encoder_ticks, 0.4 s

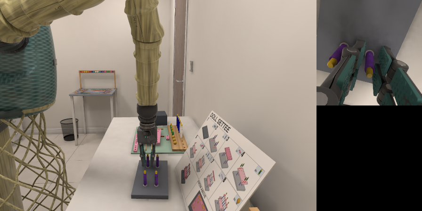R joints 109 36 24 118 -103 -35 6, 573 -258 48, 0 0 -100, -96 28 0, 22. Torso joints 820. Base. Camera 412 -1042 493, 25 94 -25, 97 -25 0
3292,2454,2318,3389,872,1649,2111,22,820,0,0,2048

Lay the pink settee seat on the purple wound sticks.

3298,2463,2322,3396,875,1640,2106,22,821,0,0,2048
